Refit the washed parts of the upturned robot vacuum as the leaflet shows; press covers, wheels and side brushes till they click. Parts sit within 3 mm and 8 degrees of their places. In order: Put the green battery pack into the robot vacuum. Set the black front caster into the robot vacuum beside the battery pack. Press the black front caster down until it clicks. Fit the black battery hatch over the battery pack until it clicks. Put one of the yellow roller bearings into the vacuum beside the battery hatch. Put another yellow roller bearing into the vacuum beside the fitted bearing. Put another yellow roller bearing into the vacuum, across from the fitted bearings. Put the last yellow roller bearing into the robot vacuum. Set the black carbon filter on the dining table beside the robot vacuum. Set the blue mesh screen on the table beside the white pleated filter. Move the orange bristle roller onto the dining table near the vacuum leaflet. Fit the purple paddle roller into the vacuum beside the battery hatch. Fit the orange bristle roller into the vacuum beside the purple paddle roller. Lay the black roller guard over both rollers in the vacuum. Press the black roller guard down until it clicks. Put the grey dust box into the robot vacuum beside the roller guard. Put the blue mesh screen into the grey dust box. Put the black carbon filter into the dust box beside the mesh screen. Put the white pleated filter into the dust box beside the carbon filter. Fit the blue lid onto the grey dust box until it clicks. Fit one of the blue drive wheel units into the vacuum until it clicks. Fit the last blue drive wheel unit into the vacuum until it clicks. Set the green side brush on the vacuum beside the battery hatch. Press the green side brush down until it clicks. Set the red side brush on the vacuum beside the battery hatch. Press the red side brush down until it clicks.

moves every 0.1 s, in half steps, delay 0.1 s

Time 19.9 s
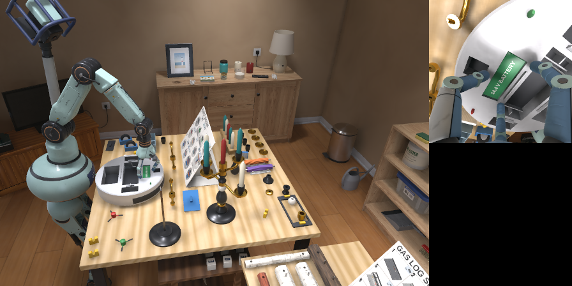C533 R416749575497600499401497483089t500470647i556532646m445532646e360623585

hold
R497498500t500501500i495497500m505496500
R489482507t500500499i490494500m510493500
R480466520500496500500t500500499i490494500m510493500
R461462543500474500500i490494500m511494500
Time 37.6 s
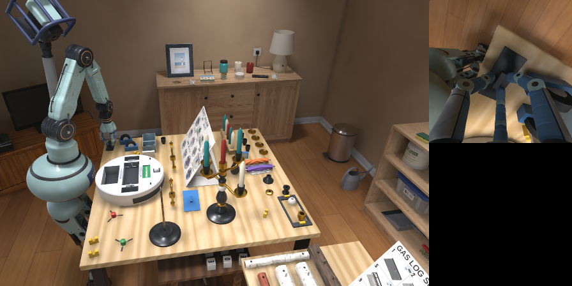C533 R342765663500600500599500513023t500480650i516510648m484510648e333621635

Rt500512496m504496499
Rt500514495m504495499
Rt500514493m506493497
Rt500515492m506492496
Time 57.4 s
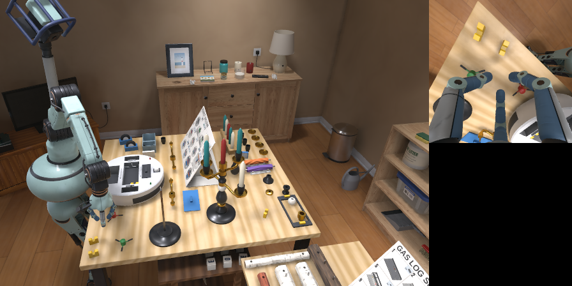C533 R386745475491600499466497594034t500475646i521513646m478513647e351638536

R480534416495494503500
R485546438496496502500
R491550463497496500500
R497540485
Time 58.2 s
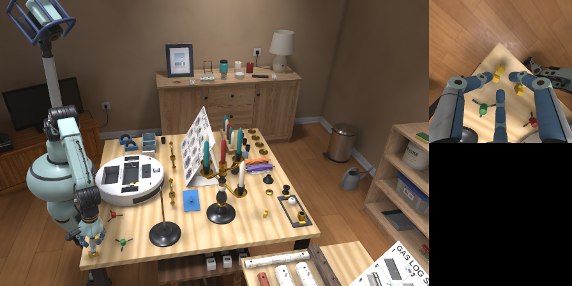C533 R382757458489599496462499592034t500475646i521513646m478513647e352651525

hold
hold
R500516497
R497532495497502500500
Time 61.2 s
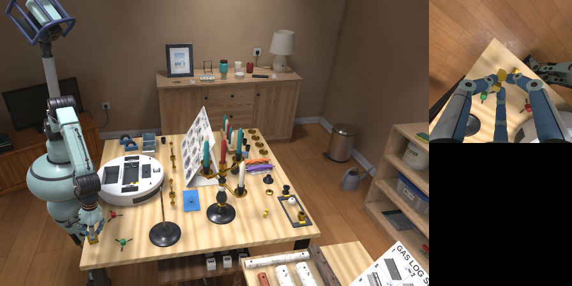C533 R383743467489599495466501594017t500486648i515510648m484510647e350639534

R517482605503508500500
R516494606503508500500
R516498609502508501500
R516498609500508500500
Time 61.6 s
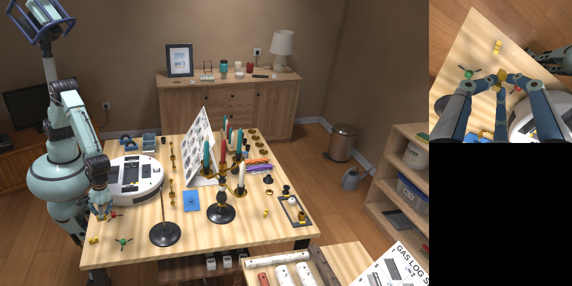C533 R387741490489599496472500596017t500486648i515510648m484510647e350628548

R516498609501508498500
R514498608503508500500
R514498608503510500500
R516498609502508501500
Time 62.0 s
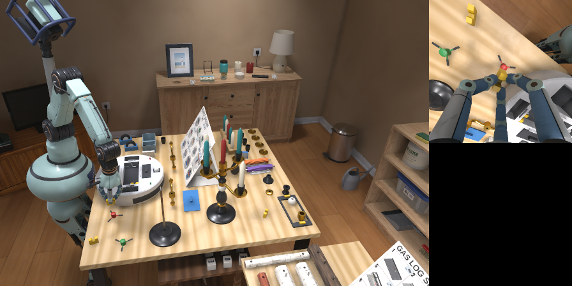C533 R390740514490599497479501598017t500486648i515510648m484510647e349622561

R516500606502508501500
R516500606503508500500
R515502604501506498500
R514504590501504498500
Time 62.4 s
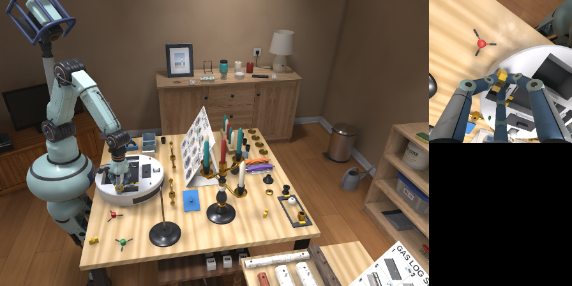C533 R393740534489599498483501599017t500486648i515510648m484510647e348618570

R510506571503504500500
R507508546
R505510527
R501508511
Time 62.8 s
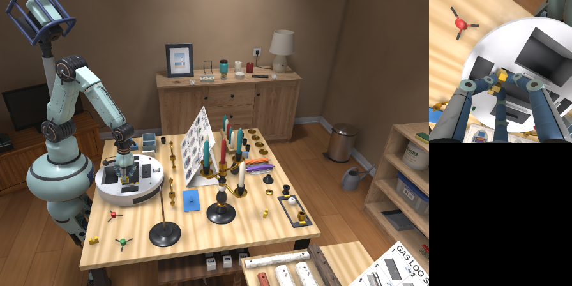C533 R395742549490599498486500599017t500486648i515510648m484510647e348617576

R500502503
hold
R500500500
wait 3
R500506500500500503500
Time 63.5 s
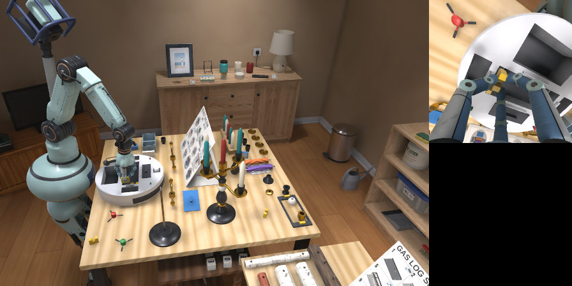C533 R395742549490599499485500599017t500486648i515510648m484510647e348617576

R502512501502500504500
R502512501
R500508500502500501500
R499508502
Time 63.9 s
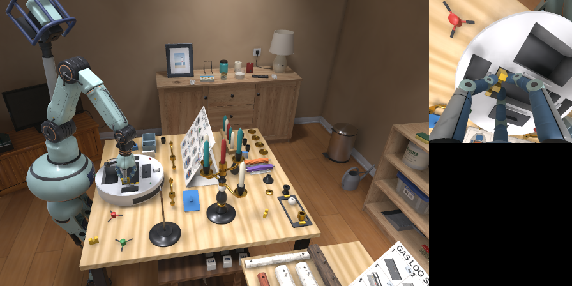C533 R395744549488599500486498599017t500486648i515510648m484510647e351618575

R500510500
R500510500
R500508500
R500504500
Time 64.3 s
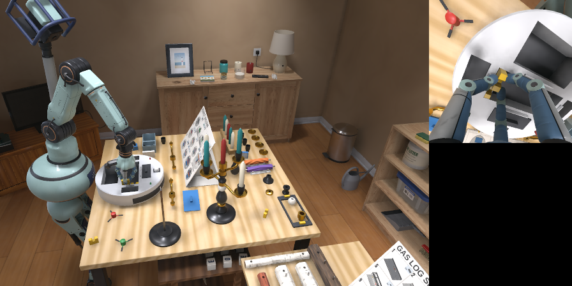C533 R395747549487599500486498599017t500486648i515510648m484510647e352619575

hold
hold
R501504498
R500508497
R500506497
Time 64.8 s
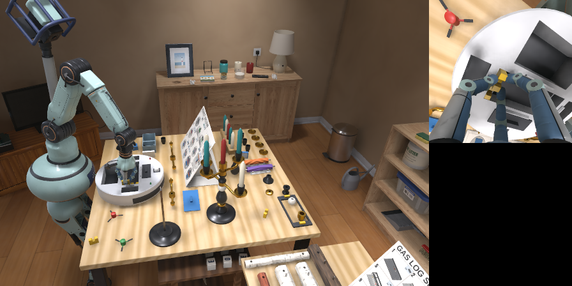C533 R395748549488599500486498599017t500486648i515510648m484510647e352620574

hold
hold
Rt500496499i503502499m497502499
hold
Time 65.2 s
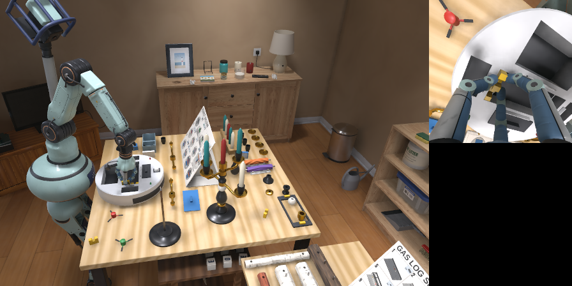C533 R395748549488599500486498599018t500486647i515510647m484511647e353620574

Rt500496499
Rt500496499i504502500m495502500
Rt500494500i505503501m497502501
Rt500493501i504502501m498501501
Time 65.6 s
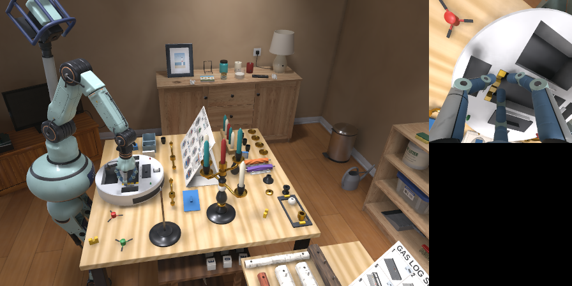C533 R395748549488599500486498599026t500482646i518512647m480513646e353620574

Rt500491502i502501501
Rt500489503
R501502498
hold
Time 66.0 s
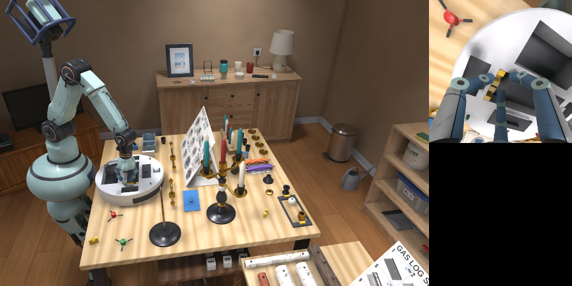C533 R395748549488599500486498599032t500479646i521514648m479514647e353620574

Rt500492503
Rt500493503
R501500496t500496501i500499499m499499499
R498488483t500495501
R493474467500504500500t500494501
R488474445500526500500t500498501
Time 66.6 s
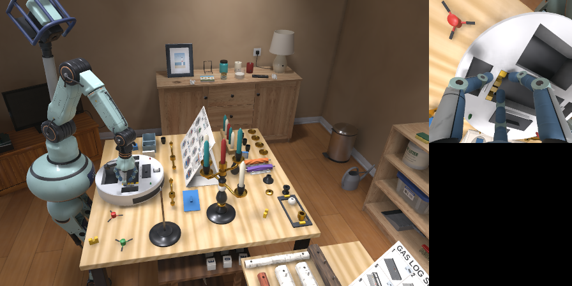C533 R394745546488599500487498599034t500475647i521513647m478513646e351619574

R483482428500548497500
R482492425500562497500t500501500
R483496431497564498500
R485500438497564498500
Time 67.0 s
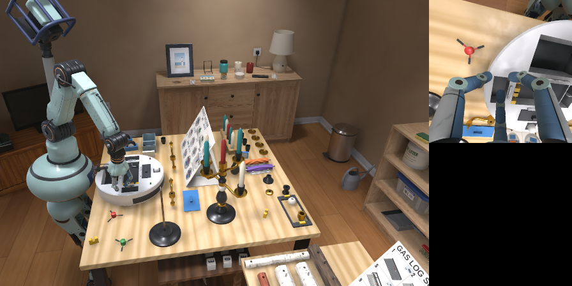C533 R391742530491599505529498596034t500475647i521513647m478513646e348619566

R486502440497564498500
R486502443497564500500
R488502445496562499500
R487502449496562499500
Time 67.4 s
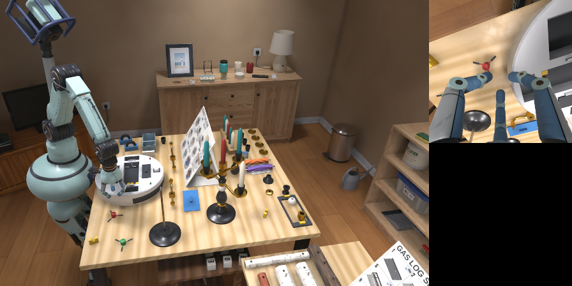C533 R388743518495600507570499572034t500475647i521513647m478513646e347621560

R487502449496564499500
R487502449496564499500
R488502447496564499500
R488502450497564500500
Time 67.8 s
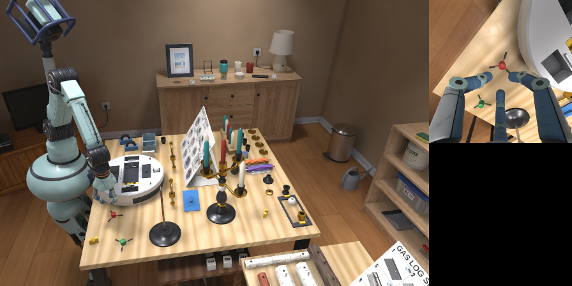C533 R385743506499600506595499531034t500475647i521513647m478513646e346623554

R488502450497564500500
R488502450497564500500
R487502449494564501500
R485502448496564502500
